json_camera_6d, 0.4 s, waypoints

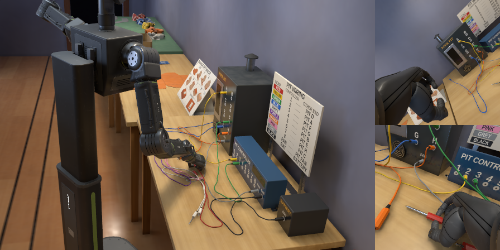R 38 201 1947, -17 64 75, 96 -7 28, 3, tips 15 26 90, 15 48 92, 5 37 56, -8 34 51, -18 33 46. L -283 -298 2136, 28 84 47, -93 35 -7, 13, tips 14 -22 90, 14 -58 92, 5 -37 62, -8 -34 55, -18 -33 50. Base. Camera 994, 5 -91 -42
{"right": {"position": [0.038, 0.201, 1.947], "rotation": [-0.231, -0.765, 0.601, 0.958, -0.070, 0.278], "gripper": 0.003, "thumb": [0.015, 0.026, 0.090], "index": [0.015, 0.048, 0.092], "middle": [0.005, 0.037, 0.056], "ring": [-0.008, 0.034, 0.051], "little": [-0.018, 0.033, 0.046]}, "left": {"position": [-0.283, -0.298, 2.136], "rotation": [0.227, 0.418, -0.879, -0.934, 0.350, -0.075], "gripper": 0.013, "thumb": [0.014, -0.022, 0.090], "index": [0.014, -0.058, 0.092], "middle": [0.005, -0.037, 0.062], "ring": [-0.008, -0.034, 0.055], "little": [-0.018, -0.033, 0.050]}, "base": [0.000, 0.000, 0.000]}

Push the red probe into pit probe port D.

{"right": {"position": [0.039, 0.191, 1.943], "rotation": [-0.230, -0.765, 0.601, 0.958, -0.070, 0.278], "gripper": 0.000, "thumb": [0.015, 0.034, 0.087], "index": [0.017, 0.040, 0.087], "middle": [0.005, 0.038, 0.054], "ring": [-0.008, 0.035, 0.049], "little": [-0.018, 0.035, 0.044]}, "left": {"position": [-0.283, -0.298, 2.136], "rotation": [0.227, 0.419, -0.879, -0.934, 0.350, -0.075], "gripper": 0.013, "thumb": [0.014, -0.021, 0.090], "index": [0.014, -0.058, 0.092], "middle": [0.005, -0.036, 0.062], "ring": [-0.008, -0.034, 0.055], "little": [-0.018, -0.033, 0.050]}, "base": [0.000, 0.000, 0.000]}
